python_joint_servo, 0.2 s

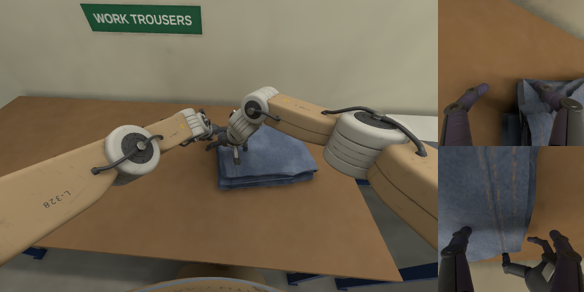R joints 78 -7 -89 48 -60 -22 39, 539 0 893, 38 18 -91, -16 98 13, 126, tips 0 -75 146, 0 74 146. L joints 74 -16 -143 17 -21 10 -97, 648 51 856, 60 -21 -77, 15 -92 37, 75, tips 0 46 146, 0 -45 147. Torso joints 548. Base. Head 3 49. Camera 98 5 1414, 66 4 -75, 6 -100 0
right.servo_j([1.362, -0.120, -1.547, 0.832, -1.044, -0.388, 0.686])
right.gripper.move(0.126)
right.move_thumb(0.000, -0.075, 0.146)
right.move_index(0.000, 0.074, 0.146)
left.servo_j([1.297, -0.280, -2.489, 0.299, -0.367, 0.177, -1.688])
left.gripper.move(0.075)
left.move_thumb(0.000, 0.046, 0.146)
left.move_index(0.000, -0.045, 0.147)
torso.move(0.548)
base.move(0.000, 0.000, 0.000)
head.move(0.058, 0.848)

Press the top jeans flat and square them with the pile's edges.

right.servo_j([1.360, -0.119, -1.544, 0.830, -1.038, -0.384, 0.684])
right.move_thumb(0.000, -0.073, 0.146)
right.move_index(0.000, 0.073, 0.146)
left.servo_j([1.282, -0.291, -2.512, 0.266, -0.362, 0.197, -1.680])
left.gripper.move(0.073)
left.move_thumb(0.000, 0.045, 0.145)
